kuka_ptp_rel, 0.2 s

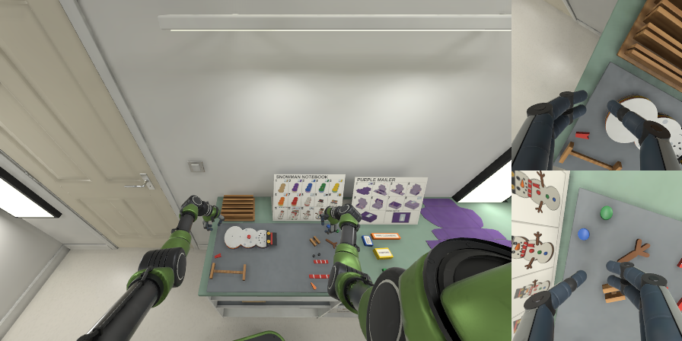R joints 39 20 63 35 -59 121, 540 -517 934, 0 2 -100, -99 -15 0, 28, tips 0 -23 145, 12 22 146, -12 22 146. L joints -5 39 34 42 -67 90, 673 95 948, 0 0 -100, 17 -98 0, 28, tips 0 23 145, 12 -22 147, -12 -22 146. Torso joints 838. Base. Camera 117 -19 1849, 72 -16 -68, -21 -98 0

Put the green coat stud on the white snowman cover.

R: PTP_REL {A1 2.54, A2 3.83, A3 -8.00, A4 -1.94, A5 7.22, A6 4.80}
R: GRIP(27.3)
L: GRIP(28.4)
